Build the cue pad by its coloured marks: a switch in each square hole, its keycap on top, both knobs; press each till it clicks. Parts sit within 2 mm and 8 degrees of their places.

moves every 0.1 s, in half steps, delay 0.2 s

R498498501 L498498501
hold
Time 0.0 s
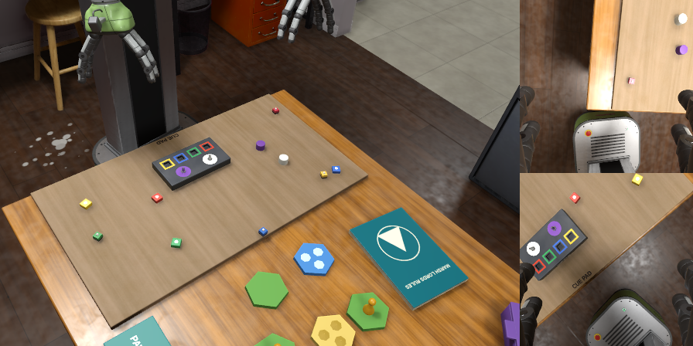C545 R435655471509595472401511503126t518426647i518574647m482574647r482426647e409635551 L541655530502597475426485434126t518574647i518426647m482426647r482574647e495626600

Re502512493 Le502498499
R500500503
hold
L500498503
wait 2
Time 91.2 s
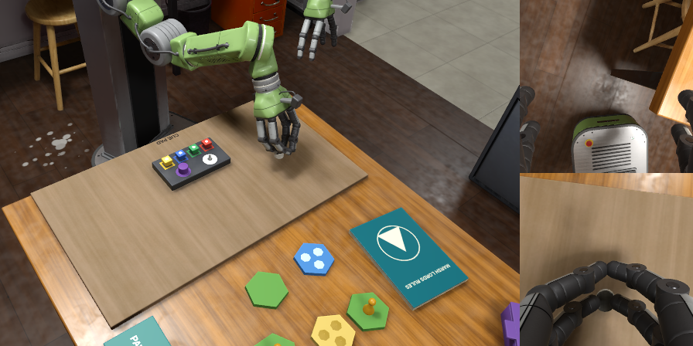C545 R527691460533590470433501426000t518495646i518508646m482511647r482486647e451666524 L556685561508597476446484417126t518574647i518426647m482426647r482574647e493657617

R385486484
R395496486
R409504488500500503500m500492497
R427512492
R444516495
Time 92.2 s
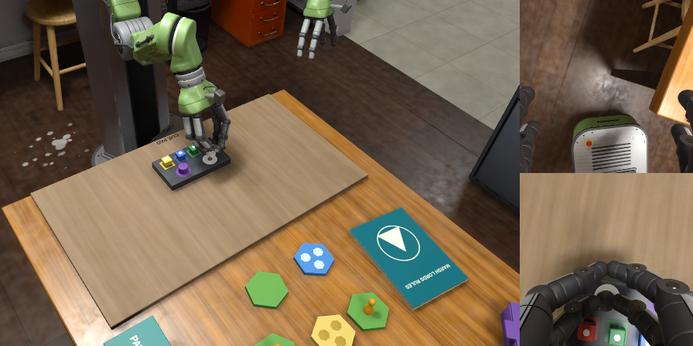C545 R488689455533590470433500426000t518495646i518508646m482511648r482486647e432669532 L556685561508597476446485417126t518574647i518426647m482426647r482574647e493657617

hold
R498500501
R497502502
R497506502
R498508501t500503499i500496499
R500508503
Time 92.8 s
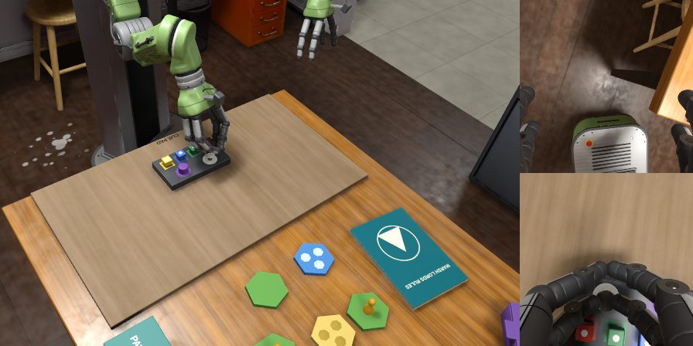C545 R487690455533590470433500426000t518495646i518508646m482511648r482486647e432670532 L556685561509597476446485417126t518574647i518426647m482426647r482574647e493657617

R500510503i500496498
R498510501
R498508501
Rt500502499
hold
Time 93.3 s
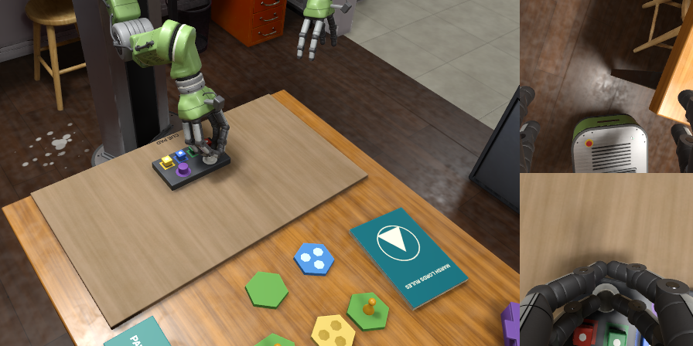C545 R487692455533590470433500426000t518495646i518508646m482511648r482486647e431671533 L556685561509597476446485417126t518574647i518426647m482426647r482574647e493657617

hold
R500512500
R500522500
R500532500
R500540500
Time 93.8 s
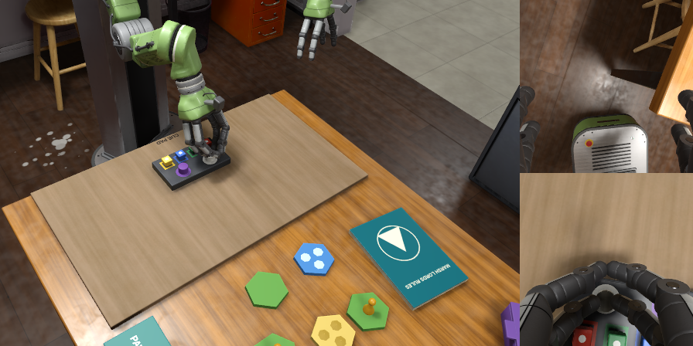C545 R487693455533590470433500426000t518495646i518508646m482511647r482486647e431671533 L556685561509597476446484417126t518574647i518426647m482426647r482574647e493657617

R502546499r500509498
R502550499
hold
R502546499
R498522501i500497499
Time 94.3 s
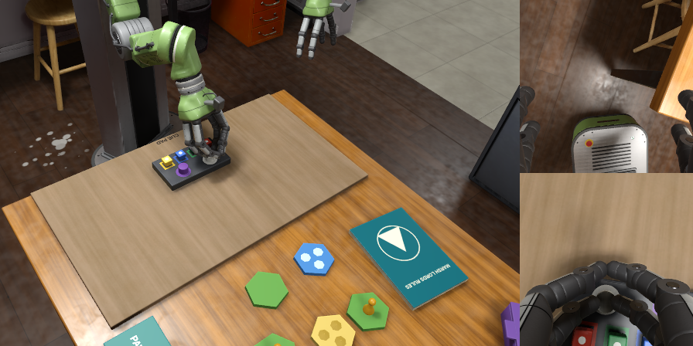C545 R488693455533589469433499426000t518495646i518508646m482512646r482486646e431671533 L555685562509597476446484417126t518574647i518426647m482426647r482574647e493657617

R497498502
R497490502
R497484502
R497474502
R497470502
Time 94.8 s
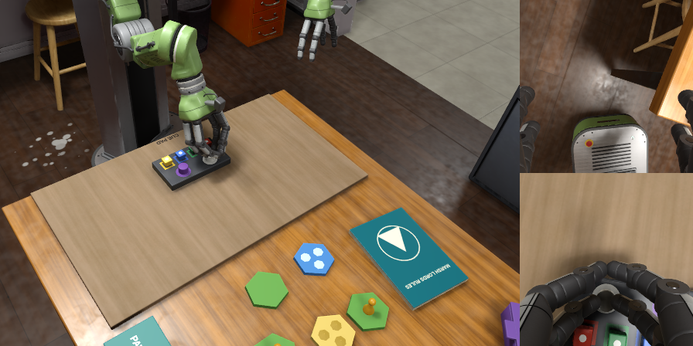C545 R488692455532590471433500426000t518495646i518508646m482511647r482486648e431671532 L556686561508597477446485417126t518574647i518426647m482426647r482574647e493657617

R500482503i500496499
hold
Ri500496498r500503499
R498498501i500496498
R497496502
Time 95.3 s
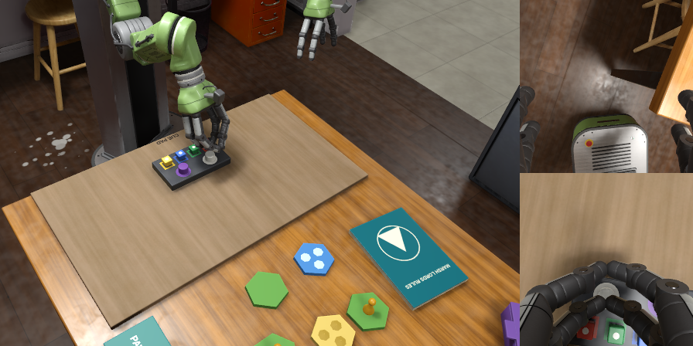C545 R487688455533590470433500426000t518495646i518508646m482505646r482492646e432669531 L556685561509597476446485417126t518574647i518426647m482426647r482574647e493657617

R494484502t500496500i500503500m500504500r500497500
R490468500500502500500t500484501i500515501m500516501r500486501
R473452498500508500500t500478500i500522501m500523501r500479501
R449444496500514500500t500480500m500521501r500481501
R414444492500522500500
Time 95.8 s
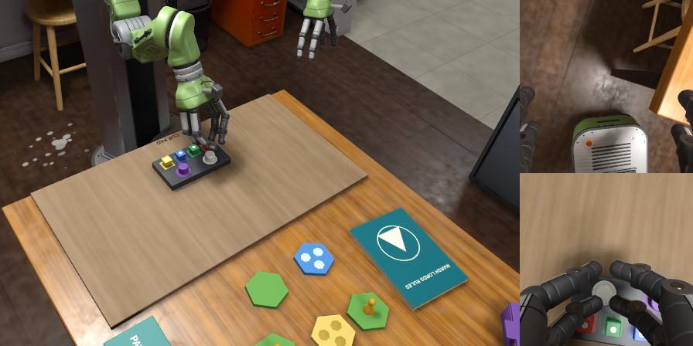C545 R486684455532590470432500427014t518485647i518515647m482514646r482485646e432668531 L556685561509597476446485417126t518574647i518426647m482426647r482574647e493657617

R389452488500528500500t500496500i500505500
R384468489500530500500m500502500
R393482490501528502500
R411492492501524502500e482490516
R432498493501518502500
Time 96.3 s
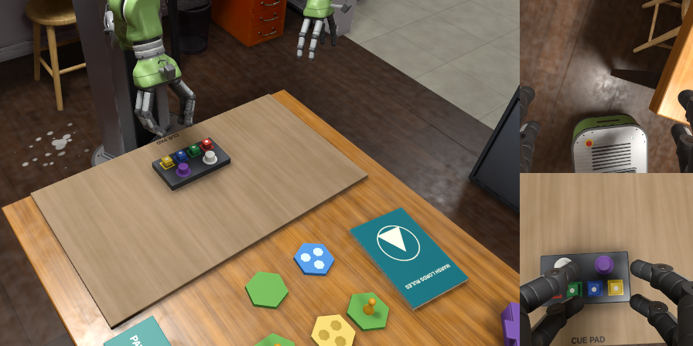C545 R462673452526589464418501443045t518469647i518530647m482531647r482470647e427664532 L556685561509597476446484417126t518574647i518426647m482426647r482574647e493657617

R455504496498512501500
R472506499498508501500
hold
R496500501
hold
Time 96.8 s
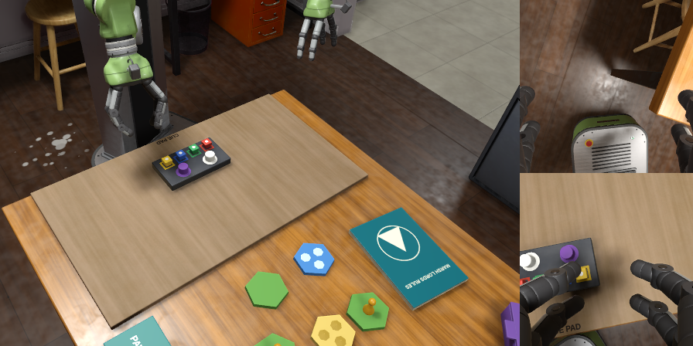C545 R449673451521590461412500453045t518470647i518530647m482531647r482470647e424663536 L556685561509597476446485417126t518574647i518426647m482426647r482574647e493656617

hold
hold
hold
hold
hold
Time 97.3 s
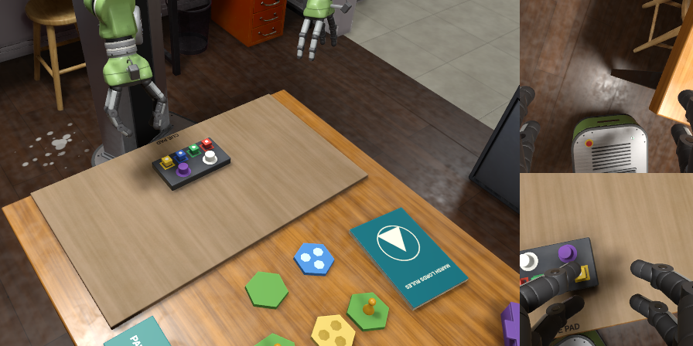C545 R449673450521590461411500453045t518470647i518530647m482531647r482470647e424663536 L556685561509597476446485417126t518574647i518426647m482426647r482574647e493656617

hold
hold
hold
hold
hold
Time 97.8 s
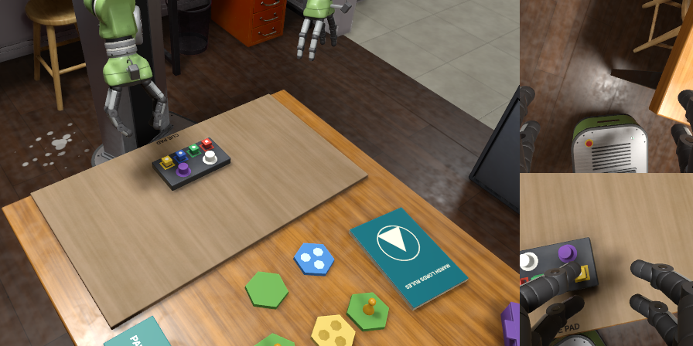C545 R449673451521590461411500453045t518470647i518530647m482531647r482470647e424663536 L556685561509597476446485417126t518574647i518426647m482426647r482574647e493656617

done
